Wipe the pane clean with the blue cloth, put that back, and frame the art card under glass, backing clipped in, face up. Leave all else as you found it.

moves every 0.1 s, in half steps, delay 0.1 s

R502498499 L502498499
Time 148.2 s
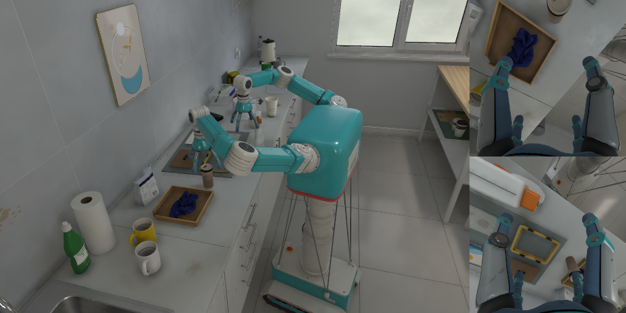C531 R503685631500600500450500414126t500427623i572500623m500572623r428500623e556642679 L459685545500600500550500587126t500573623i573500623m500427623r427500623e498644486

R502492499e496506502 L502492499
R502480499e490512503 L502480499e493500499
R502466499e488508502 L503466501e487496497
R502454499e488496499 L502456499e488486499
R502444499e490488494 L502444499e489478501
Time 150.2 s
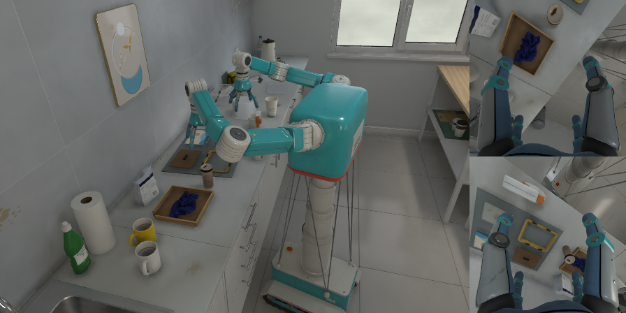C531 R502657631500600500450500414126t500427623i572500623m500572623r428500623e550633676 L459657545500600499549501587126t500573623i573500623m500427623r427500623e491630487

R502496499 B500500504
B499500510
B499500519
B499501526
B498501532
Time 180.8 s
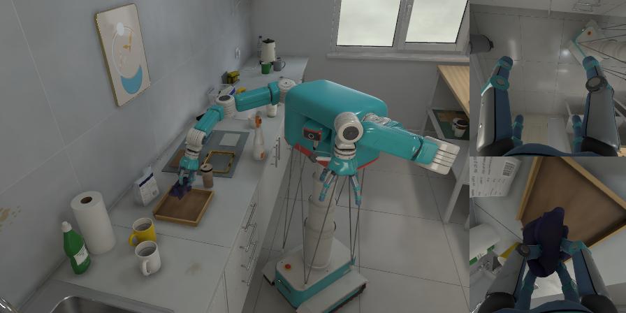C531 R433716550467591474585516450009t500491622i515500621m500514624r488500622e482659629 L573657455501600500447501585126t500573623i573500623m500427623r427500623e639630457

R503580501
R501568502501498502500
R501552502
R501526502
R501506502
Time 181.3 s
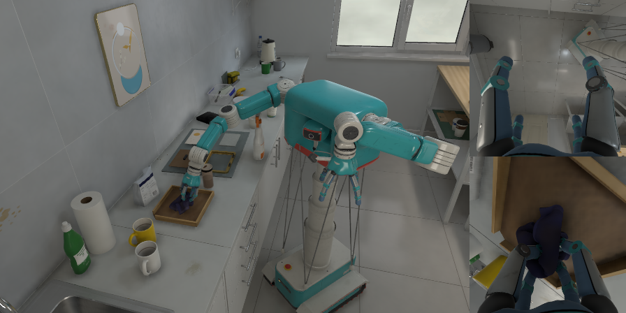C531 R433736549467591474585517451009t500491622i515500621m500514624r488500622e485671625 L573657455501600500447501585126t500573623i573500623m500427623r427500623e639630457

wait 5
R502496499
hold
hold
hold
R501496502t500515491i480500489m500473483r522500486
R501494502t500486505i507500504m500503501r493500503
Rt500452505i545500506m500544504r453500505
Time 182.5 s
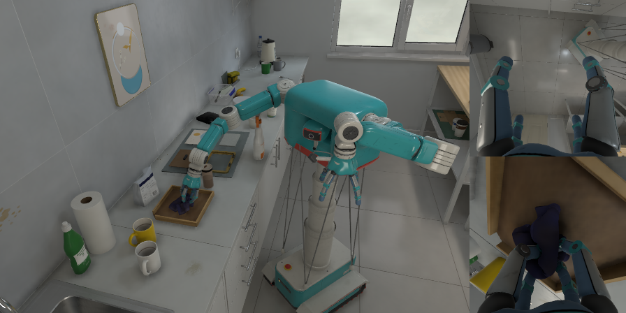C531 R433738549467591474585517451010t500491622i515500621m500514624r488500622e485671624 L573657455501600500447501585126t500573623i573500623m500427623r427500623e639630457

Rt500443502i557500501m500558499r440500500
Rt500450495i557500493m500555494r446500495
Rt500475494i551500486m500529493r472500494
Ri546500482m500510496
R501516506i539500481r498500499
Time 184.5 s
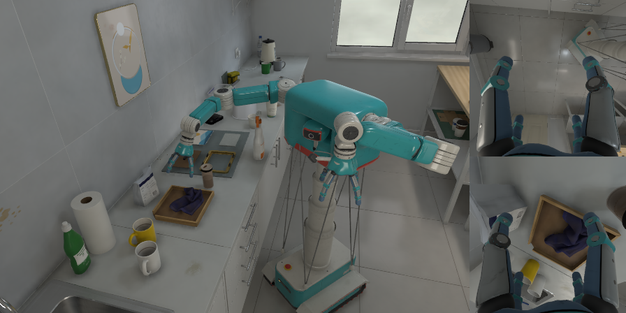C531 R427708570469593480575511435126t500427623i574500623m500573623r427500623e478654644 L573657455501600500447501585126t500573623i573500623m500427623r427500623e639630457

R519480619499528489500e506480603
R529492622502528490500e514478605
R534494622502528490500
R537500620502526490500
R536498618500526491500
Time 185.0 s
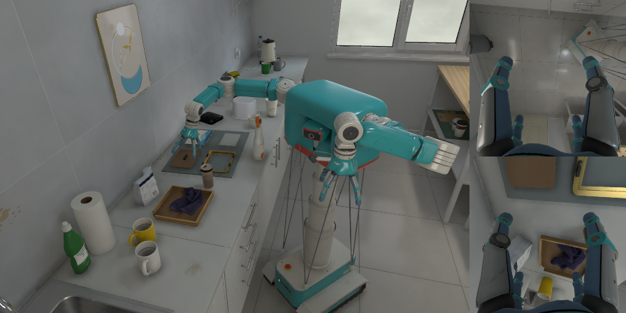C531 R432703606474596489554505416126t500427623i573500623m500573623r427500623e481649672 L573657455501600500447501585126t500573623i573500623m500427623r427500623e639630457

R537500620499526489500
R539500619501526488500
R543504618501526488500
R547510613501526488500
R551516611502528490500
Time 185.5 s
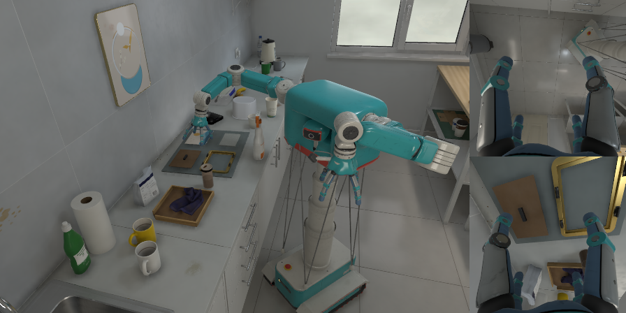C531 R443704638481598494532500405126t500427623i573500623m500573623r427500623e494642697 L573657455501600500447501585126t500573623i573500623m500427623r427500623e639630457

R555520611500528491500
R560526608499526489500
R563530605501526488500
R565532599502526490500
R567534598502526490500
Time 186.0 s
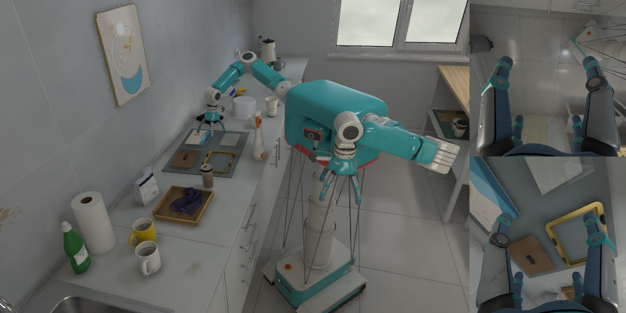C531 R459711667490599498506499400126t500427623i573500623m500573623r427500623e513630712 L573657455501600500447501585126t500573623i573500623m500427623r427500623e639630457

R567536598499528489500
R566536597499526489500e549468513
R563534591500524491500
R555534580501522493500
R536538553502514495500
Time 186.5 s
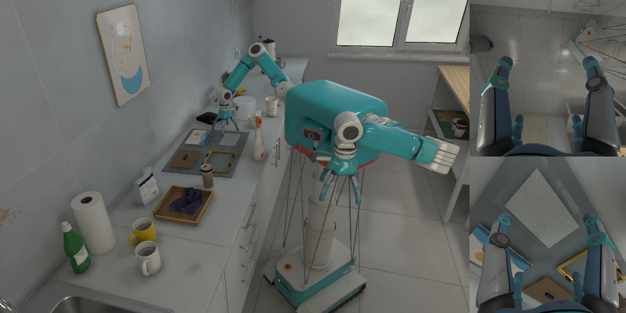C531 R477721693498600499482499402126t500427623i573500623m500573623r427500623e527620716 L573657455501600500447501585126t500573623i573500623m500427623r427500623e639630457

R515540521501506497500
R503526505
hold
hold
hold
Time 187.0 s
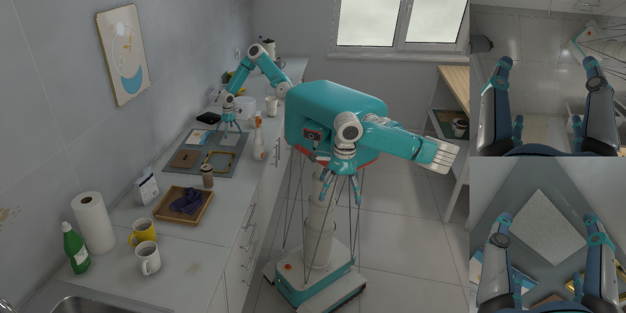C531 R480728697500600500478500403126t500427623i573500623m500573623r427500623e526621716 L573657455501600500447501585126t500573623i573500623m500427623r427500623e639630457

Rt500486492i506500497m500507497r493500497
Rt500481488i512500493m500513493r487500493
Rt500482488m500513493
Rt500486488i510500494m500512492r490500494
Rm500512492
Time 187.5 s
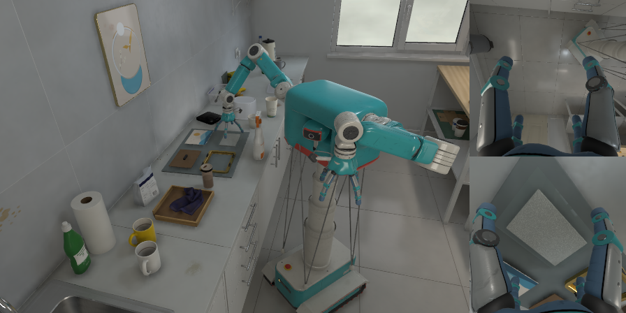C531 R480728697500600500478500403126t500408611i583500617m500585617r416500617e526621716 L573657455501600500447501585126t500573623i573500623m500427623r427500623e639630457

Rm500511491r497500498
Rm500509492
Rm500504496
Rm500504496
hold
Rm500504496
Rm500504496
R503502501m500504496
R504520500
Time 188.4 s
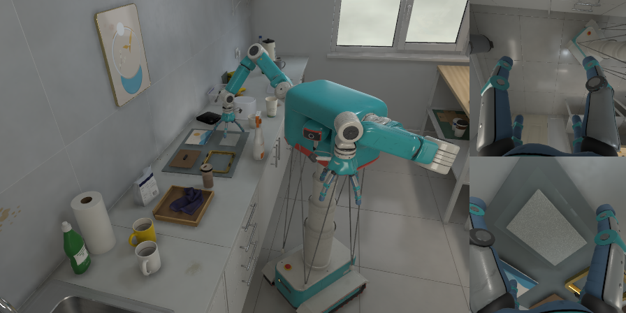C531 R480728697500600500478500403126t500403606i588500615m500597608r412500615e526621716 L573657455501600500447501585126t500573623i573500623m500427623r427500623e639630457

R509540500m500502498
R509550500500502500500
R506548499
R504538500m500499500
R503528501
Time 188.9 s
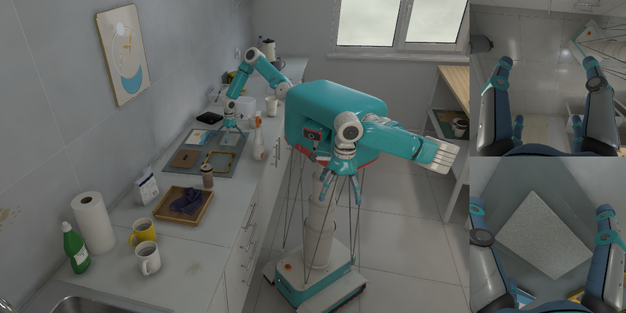C531 R482738697500600500477500403126t500403606i588500615m500600605r412500615e521626715 L573657455501600500447501585126t500573623i573500623m500427623r427500623e639630457

R502514499m500499501
hold
R500498500
hold
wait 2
Ri488500507r512500507
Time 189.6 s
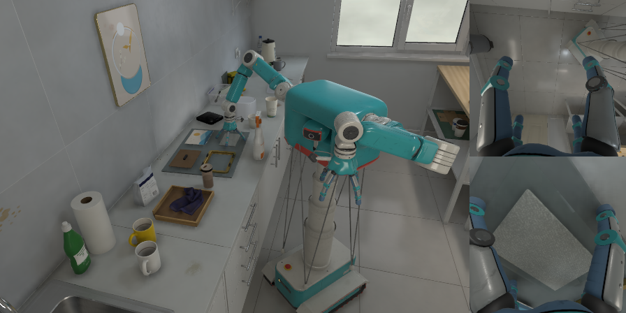C531 R482742697500600500477500403126t500403606i588500615m500599606r412500615e519629715 L573657455501600500447501585126t500573623i573500623m500427623r427500623e639630457

Ri486500507r514500507
Ri486500507r514500507
Ri490500504r510500504
Ri486500505r511500504
Ri484500505r513500504
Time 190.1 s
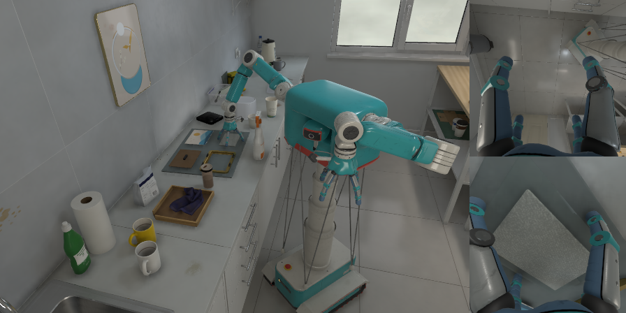C531 R482742697500600500477500403126t500403606i576500621m500598606r425500621e519629715 L573657455501600500447501585126t500573623i573500623m500427623r427500623e639630457

Ri482500505r514500504
Ri482500505r514500504
Ri481500505r514500503
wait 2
R501496502500500500500
R501486502
R498462501r514500503
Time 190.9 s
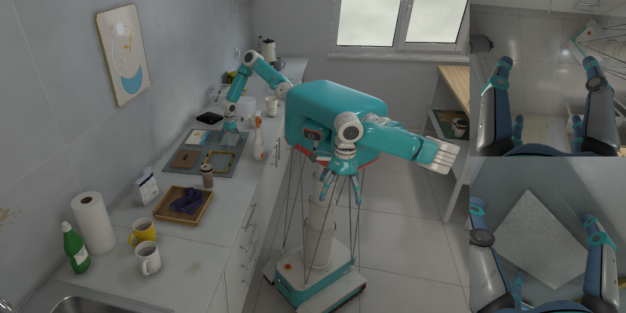C531 R482741697500600500477500403126t500403606i570500623m500598606r431500623e519628715 L573657455501600500447501585126t500573623i573500623m500427623r427500623e639630457

R498442492
R492442463i485500503r515500504
R481456429
R472476406500498500500
R471490396
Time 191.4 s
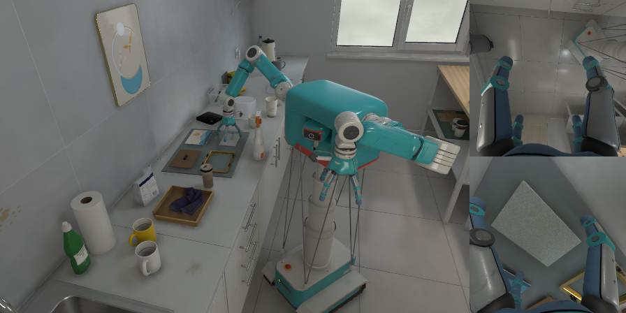C531 R480730689500600500477500403126t500403606i568500624m500599606r430500623e522624715 L573657455501600500447501585126t500573623i573500623m500427623r427500623e639630457

R472496393
R471496391
R469498392500498500500
R470498394
R471496396498498501500e439548451
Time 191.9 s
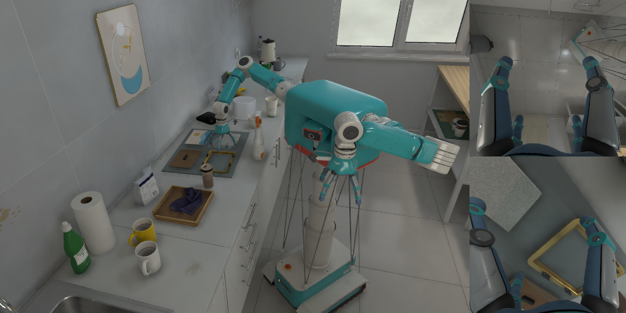C531 R472729660500600500478500402126t500403606i568500624m500599606r430500623e508638710 L573657455501600500447501585126t500573623i573500623m500427623r427500623e639630457

R473496399e441538443
R478496419e451534449
R486496442 Le502498499
R494498471
hold
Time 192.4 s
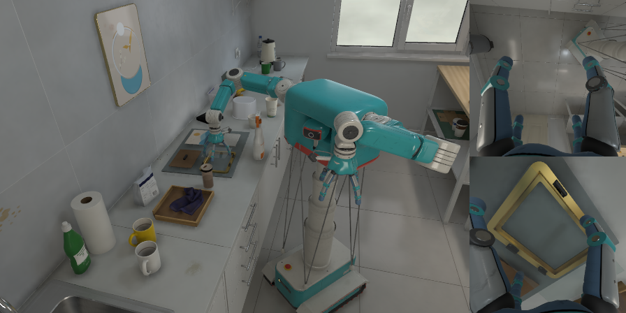C531 R465729637500600500479500402126t500403606i568500624m500599606r430500623e494648697 L572657455500600500447501585126t500573623i573500623m500427623r427500623e639629457

hold
hold
hold
hold
hold
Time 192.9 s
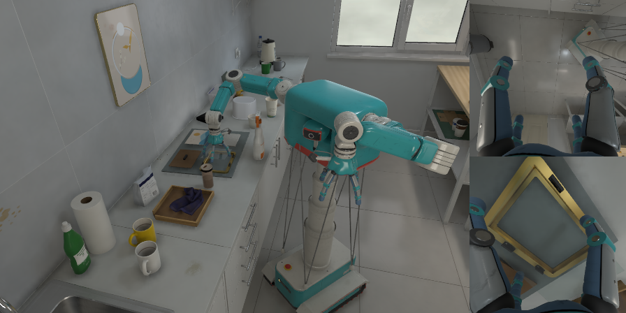C531 R464730635500600500479500402126t500403606i568500624m500599606r430500623e493649697 L573657455501600500447501585126t500573623i573500623m500427623r427500623e639630457

R501498502
hold
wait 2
R504498500494498497500
R507500501487498493500
R508502503486500491500
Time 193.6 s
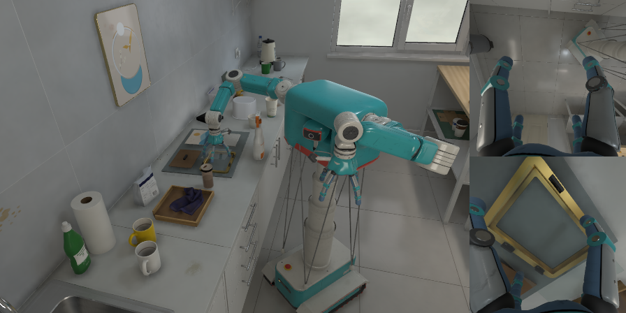C531 R465730635501600498480498402126t500403606i568500624m500599606r430500623e494649697 L573657455501600500447501585126t500573623i573500623m500427623r427500623e639630457

R505502502487500493500
R504510503492500497500
R503518501
R503522501e496508493
R501520502e495508494
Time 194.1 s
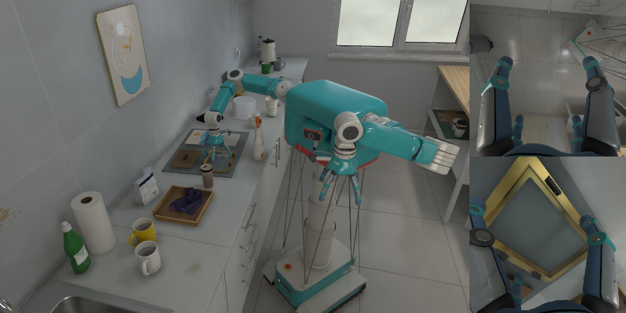C531 R466733636505599489480490403126t500403606i568500624m500599606r430500623e495650699 L573657455501600500447501585126t500573623i573500623m500427623r427500623e639630457

R497510499e495506496
R496502502e498504496
R495496503e499500498
R495498503e497498499
R498500501500502504500e499498498
